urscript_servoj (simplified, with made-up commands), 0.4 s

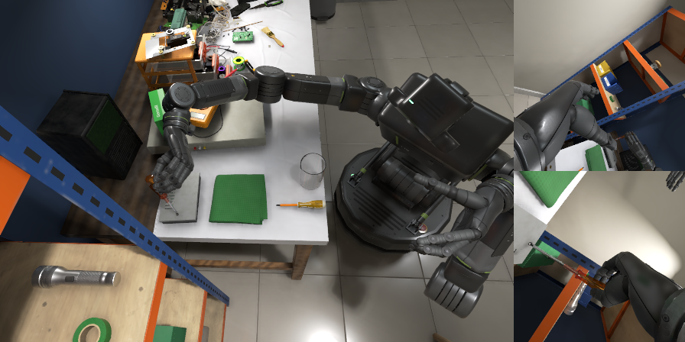R joints -44 135 102 44 140 -59 -141, 837 -344 947, 97 15 -19, -17 98 -9, 15, tips 15 30 124, 21 59 125, 4 60 124, -12 59 121, -28 57 110. L joints 108 9 -11 136 27 -116 121, 529 98 1048, 58 -82 5, -82 -57 8, 96, tips 15 12 123, 21 -106 124, 4 -106 125, -13 -107 122, -28 -104 102. Torso joints 6. Camera 847 73 1530, -30 -42 -86, -74 67 -7
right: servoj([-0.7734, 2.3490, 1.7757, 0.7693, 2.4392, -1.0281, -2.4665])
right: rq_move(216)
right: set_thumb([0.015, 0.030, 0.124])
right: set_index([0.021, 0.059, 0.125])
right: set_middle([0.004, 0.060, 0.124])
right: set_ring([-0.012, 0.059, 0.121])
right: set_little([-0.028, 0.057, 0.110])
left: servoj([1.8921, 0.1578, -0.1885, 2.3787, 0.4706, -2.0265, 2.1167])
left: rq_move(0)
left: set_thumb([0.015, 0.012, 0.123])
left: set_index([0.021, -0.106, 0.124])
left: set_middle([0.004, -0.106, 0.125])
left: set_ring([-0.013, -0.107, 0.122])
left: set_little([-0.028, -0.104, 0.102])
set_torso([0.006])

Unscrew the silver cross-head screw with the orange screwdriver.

right: servoj([-0.7797, 2.4002, 1.8056, 0.6373, 2.4801, -1.1536, -2.5572])
right: rq_move(255)
right: set_thumb([0.020, 0.073, 0.102])
right: set_index([0.019, 0.030, 0.108])
right: set_middle([0.005, 0.051, 0.120])
right: set_ring([-0.012, 0.053, 0.119])
left: servoj([1.8958, 0.1572, -0.1881, 2.3779, 0.4713, -2.0280, 2.1168])
